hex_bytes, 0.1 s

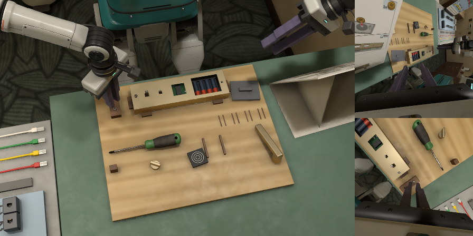R -152 1019 567, 0 100 0, -54 1 -84, 14. L 278 913 680, -69 71 -15, -69 -70 -15, 43. Base. Camera 1904, 2 89 45, 100 -3 0

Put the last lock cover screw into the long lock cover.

801803833800800800E42800800800800800800AAE800800800
